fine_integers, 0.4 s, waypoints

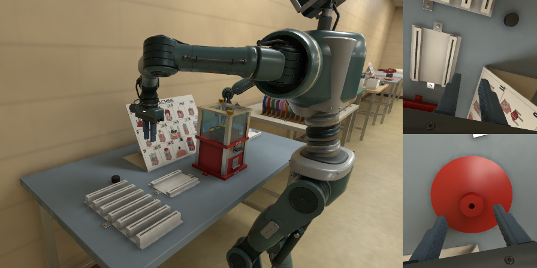R 530 -267 798, 1 1 -100, -100 0 -1, 66. L 497 295 901, 0 -2 -100, 100 0 0, 26. Base. Camera -232 909 1255, 58 -74 -33, -77 -63 6
53028,-26673,79760,-22144,22127,-21,6602,49655,29500,90136,22085,22151,-171,2640,0,0,0

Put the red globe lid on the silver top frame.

52772,-26635,75271,-22139,22130,-29,6602,49660,29497,90122,22086,22152,-174,2640,3,0,0
